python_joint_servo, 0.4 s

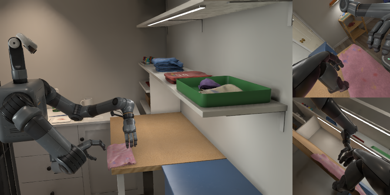R joints 44 26 -111 107 -51 -98 114, 376 76 855, 74 17 -66, 64 15 75, 60, tips 17 9 123, 27 85 125, 6 85 124, -16 85 121. L joints 34 35 -30 101 76 -81 -43, 544 75 890, 0 -1 -100, -2 100 -1, 45, tips 17 -16 124, 26 -78 125, 6 -78 124, -15 -78 121. Torso joints 658. Base. Camera 399 -1322 1463, 18 96 -22, 98 -19 -4
right.servo_j([0.764, 0.446, -1.938, 1.871, -0.894, -1.705, 1.984])
right.gripper.move(0.060)
right.move_thumb(0.017, 0.009, 0.123)
right.move_index(0.027, 0.085, 0.125)
right.move_middle(0.006, 0.085, 0.124)
right.move_ring(-0.016, 0.085, 0.121)
left.servo_j([0.598, 0.612, -0.529, 1.756, 1.325, -1.418, -0.757])
left.gripper.move(0.045)
left.move_thumb(0.017, -0.016, 0.124)
left.move_index(0.026, -0.078, 0.125)
left.move_middle(0.006, -0.078, 0.124)
left.move_ring(-0.015, -0.078, 0.121)
torso.move(0.658)
base.move(0.000, 0.000, 0.000)

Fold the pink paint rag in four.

right.servo_j([0.742, 0.383, -1.969, 1.616, -1.087, -1.735, 2.134])
right.move_middle(0.006, 0.084, 0.124)
left.servo_j([0.589, 0.607, -0.538, 1.749, 1.317, -1.404, -0.766])
left.move_ring(-0.016, -0.078, 0.121)
